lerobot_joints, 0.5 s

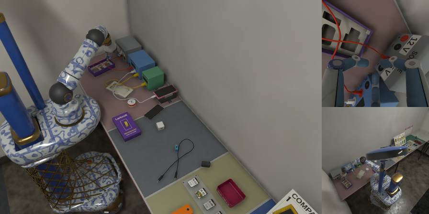R joints -25 58 39 76 -58 40 72, 521 476 87, 31 25 -92, 93 14 35, 30, tips 0 -25 133, 18 11 132, -20 12 133. Torso joints 550. Base. Camera 26 -1039 1180, 35 59 -73, 86 -51 0
{"j1.pos": -24.6, "j2.pos": 58.4, "j3.pos": 39.3, "j4.pos": 76.2, "j5.pos": -57.6, "j6.pos": 40.4, "j7.pos": 71.8, "grip.pos": 21, "thumb_x.pos": 0.0, "thumb_y.pos": -24.7, "thumb_z.pos": 133.0, "index_x.pos": 18.5, "index_y.pos": 10.5, "index_z.pos": 132.4, "middle_x.pos": -20.3, "middle_y.pos": 12.3, "middle_z.pos": 132.9, "t1.pos": 550.1, "forward.pos": 0.0, "left.pos": 0.0, "turn_left.pos": 0.0}

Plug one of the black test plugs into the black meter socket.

{"j1.pos": -10.4, "j2.pos": 37.8, "j3.pos": 40.2, "j4.pos": 104.4, "j5.pos": -50.7, "j6.pos": 31.2, "j7.pos": 84.1, "grip.pos": 19, "thumb_x.pos": 0.0, "thumb_y.pos": -22.1, "thumb_z.pos": 132.5, "index_x.pos": 18.4, "index_y.pos": 10.3, "index_z.pos": 132.4, "middle_x.pos": -18.5, "middle_y.pos": 10.9, "middle_z.pos": 132.9, "t1.pos": 549.4, "forward.pos": 0.1, "left.pos": 0.0, "turn_left.pos": 0.0}
